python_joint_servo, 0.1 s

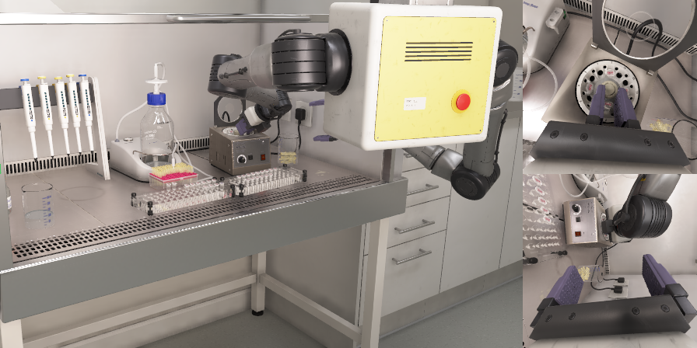R joints 19 23 -27 113 40 -37 83, 559 -89 189, 74 65 -18, 13 12 98, 94. L joints 80 6 -104 58 -147 69 99, 744 73 139, 72 33 -61, 43 -90 2, 17. Torso joints 363. Base. Camera -1080 781 550, 89 -37 -28, -38 -92 3
right.servo_j([0.325, 0.407, -0.466, 1.969, 0.706, -0.646, 1.442])
right.gripper.move(0.094)
left.servo_j([1.392, 0.107, -1.818, 1.010, -2.558, 1.212, 1.728])
left.gripper.move(0.017)
torso.move(0.363)
base.move(0.000, 0.000, 0.000)

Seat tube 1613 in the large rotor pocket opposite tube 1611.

right.servo_j([0.326, 0.407, -0.466, 1.968, 0.706, -0.647, 1.442])
left.servo_j([1.391, 0.108, -1.819, 1.011, -2.560, 1.211, 1.729])
left.gripper.move(0.015)
